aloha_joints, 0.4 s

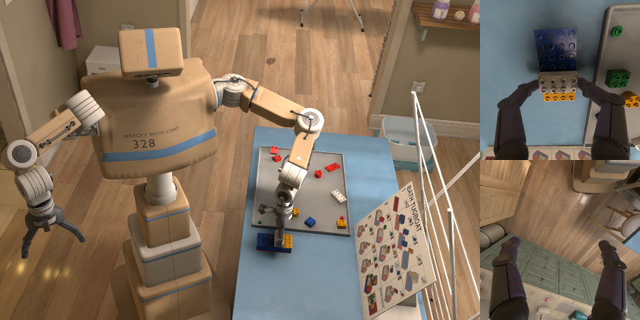R joints 133 -12 115 86 78 42 110, 406 -394 368, 0 0 -100, 0 100 0, 126, tips 0 -74 146, 0 74 147. L joints 79 47 -103 95 -68 -10 109, 367 340 50, 1 -1 -100, -88 47 -1, 56, tips 0 34 145, 0 -39 146. Torso joints 607. Base. Camera 1354 -312 1431, -68 33 -66, 40 92 5
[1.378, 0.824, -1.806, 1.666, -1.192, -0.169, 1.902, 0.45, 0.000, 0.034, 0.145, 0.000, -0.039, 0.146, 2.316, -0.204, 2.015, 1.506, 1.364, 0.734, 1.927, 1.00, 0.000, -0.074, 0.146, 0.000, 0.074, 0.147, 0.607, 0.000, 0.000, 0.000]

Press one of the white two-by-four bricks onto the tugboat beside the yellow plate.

[1.350, 0.807, -1.813, 1.627, -1.163, -0.177, 1.878, 0.33, 0.000, 0.001, 0.134, 0.000, 0.010, 0.126, 2.315, -0.200, 2.021, 1.497, 1.364, 0.737, 1.934, 1.00, 0.000, -0.074, 0.146, 0.000, 0.074, 0.147, 0.607, 0.000, 0.000, 0.000]
